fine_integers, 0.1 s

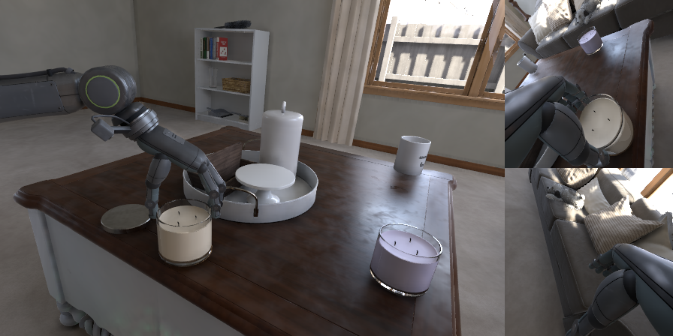R 567 -452 798, 0 0 -100, 100 0 0, 114, tips 18 -13 147, 25 124 148, 5 125 149, -15 125 145, -33 123 122. L 394 361 579, 0 0 -100, -100 8 0, 93, tips 19 -2 148, 25 -117 149, 5 -110 150, -15 -109 145, -31 -107 130. Camera 391 -140 871, 24 90 -38, 97 -23 6
56710,-45169,79759,-22202,-22198,18,11420,1774,-1264,14699,2510,12407,14843,469,12464,14914,-1494,12507,14473,-3344,12294,12240,39433,36145,57870,21229,-23096,22,9338,1908,-227,14845,2533,-11666,14876,453,-11024,14957,-1492,-10927,14474,-3133,-10660,12963

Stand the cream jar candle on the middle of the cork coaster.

56711,-45176,79770,-22211,-22208,16,11420,1774,-1264,14699,2510,12406,14843,469,12463,14914,-1494,12507,14473,-3344,12294,12240,38811,36713,61121,21221,-23111,24,11240,1808,973,14744,2533,-12467,14776,453,-12124,14857,-1492,-12227,14474,-3233,-11761,12562
